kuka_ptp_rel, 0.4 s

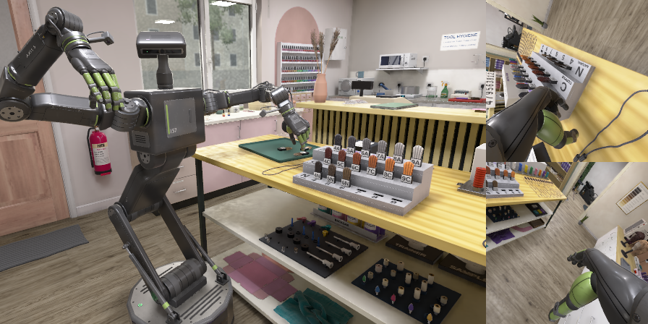R joints 55 107 -7 114 110 -94 21, 289 -424 351, 0 0 -100, 100 0 0, 96, tips 15 -12 123, 21 106 124, 4 106 125, -13 107 122, -28 104 102. L joints 103 64 -98 116 69 -77 20, 470 308 123, -4 44 -90, -88 41 24, 27, tips 15 -18 124, 15 -76 125, 6 -44 74, -10 -40 66, -21 -39 60. Torso joints 391. Base. Camera 1020 -844 421, -57 77 -28, 81 59 -2

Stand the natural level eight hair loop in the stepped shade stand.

L: PTP_REL {A1 -2.32, A2 18.86, A3 2.91, A4 -2.39, A5 17.34, A6 5.64, A7 -21.38}
L: GRIP(27.7)
